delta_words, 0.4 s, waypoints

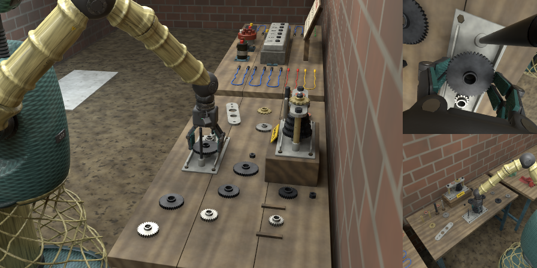R -3 737 1392, -1 100 1, -98 -1 22, 89. Base. Camera 784, -1 44 90, 100 3 0

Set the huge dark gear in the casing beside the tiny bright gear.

R away 1 open 13
